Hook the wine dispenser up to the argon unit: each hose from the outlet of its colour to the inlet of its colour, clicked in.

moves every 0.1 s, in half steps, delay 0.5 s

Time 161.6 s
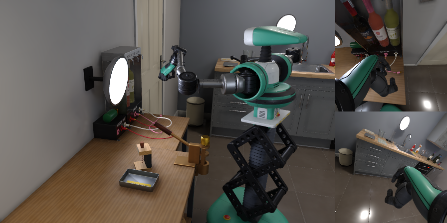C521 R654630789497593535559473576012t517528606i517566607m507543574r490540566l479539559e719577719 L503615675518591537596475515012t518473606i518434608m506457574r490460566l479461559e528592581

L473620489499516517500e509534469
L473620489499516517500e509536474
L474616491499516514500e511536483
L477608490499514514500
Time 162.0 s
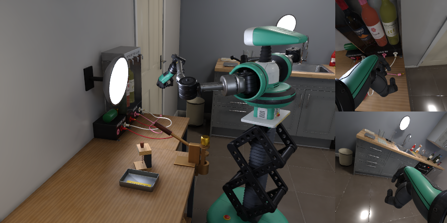C521 R654630789497593535559473576012t517528606i517566607m507543574r490540566l479539559e719577719 L499632674514593535598483507012t518473606i518434608m506457574r490460566l479461559e529600575

L482582494500512513500
L488554496501508508500
L494524498
L498508499
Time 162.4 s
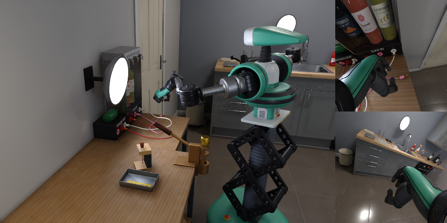C521 R654630789497593535559473576012t517528606i517566607m507543574r490540566l479539559e719577719 L493657672507594533600494496012t518473606i518434608m506457574r490460566l479461559e530607570

hold
hold
L502510511499498502500
L502524524499496502500
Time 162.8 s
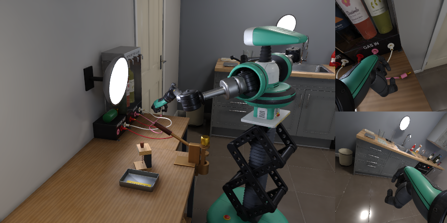C521 R654630789497593535559473576012t517528606i517566607m507543574r490540566l479539559e719577719 L491670671504594533599499489012t518473606i518434608m506457574r490460566l479461559e532611569

L505538534500494500500
L503544535500494500500
L504542528
L501534516
L500522503
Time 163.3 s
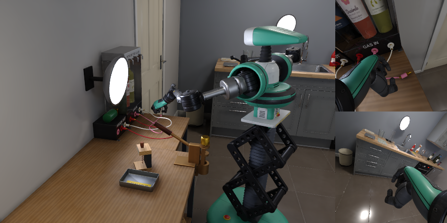C521 R654630788497593536559473576012t517528606i517566607m507543574r490540566l479539559e719577719 L491671672503595532600500490012t518473606i518434608m506457574r490460566l479461559e532613572

L502514501e499500504
L500506500
L500500500500498500500
hold
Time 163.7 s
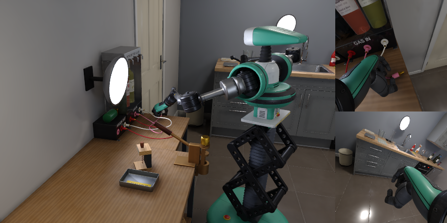C521 R654630789497593535559473576012t517528606i517566607m507543574r490540566l479539559e719577720 L491679678502595532600500493012t518473606i518434608m506457574r490460566l479461559e533617579

hold
hold
hold
L500502500
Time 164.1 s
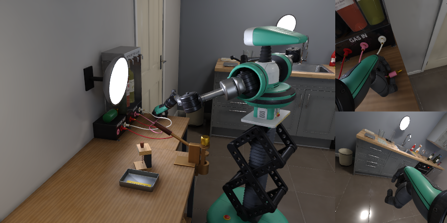C521 R654630789497593535559473576012t517528606i517566607m507543574r490540566l479539559e719577719 L491682679502595532600500493012t518472606i518434608m506457574r490460566l479461559e533617580

L500506500
L500508500
L500500500
hold
Lt499500501
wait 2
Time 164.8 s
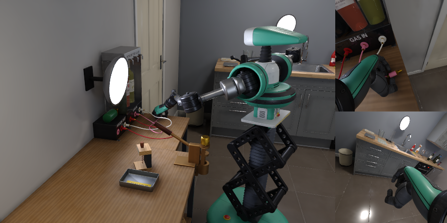C521 R654630789497593536559473576012t517528606i517566607m507543574r490540566l479539559e719577719 L491682679502595533600500494012t518472606i518434608m506457574r490460566l479461559e533617580

L498500499
Lt500496500i500504500
Lt500495500i500505500
Li501505500
Li501505500
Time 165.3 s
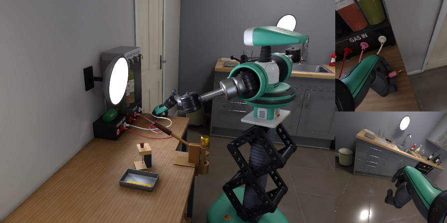C521 R654630789497593535559473576012t517528606i517566607m507543574r490540566l479539559e719577719 L491682679502595532600500494012t518472607i518434608m506457574r490460566l479461559e533617580

Li501505500
Lt500498500i500505500
Lt500499498i500503498
Lt501487492i502513491m501500498r500500498l500500498
Lt503476484i505521483m501500497r500500497
